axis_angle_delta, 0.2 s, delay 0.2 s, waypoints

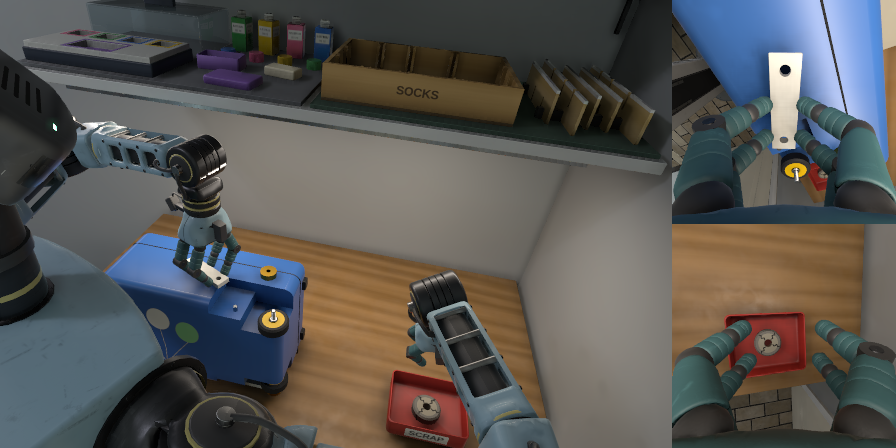R 520 -326 163, 42 -8 -90, 31 -92 23, 58, tips 19 -38 131, 19 37 131, -19 37 131, -19 -37 131. L 356 85 258, 0 0 -100, 100 -6 0, 21, tips 19 19 130, 19 -18 130, -19 -18 130, -19 18 130. Base. Camera -38 -393 774, 72 41 -56, 53 -84 8

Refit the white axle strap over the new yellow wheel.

right rotation: 0.87 0.49 -0.01 0.7; gripper: 5.9; thumb: 0.0 0.0 0.0; index: 0.0 0.0 0.0; middle: 0.0 0.0 0.0; ring: 0.0 0.0 0.0
left position: 0.4 -8.1 0.0; rotation: -0.01 0.00 1.00 17.2; gripper: 0.5; thumb: 0.0 -0.9 -0.3; index: 0.0 1.6 -0.6; middle: 0.0 1.6 -0.6; ring: 0.0 -1.6 -0.6
base: 0.0 0.0 0.0
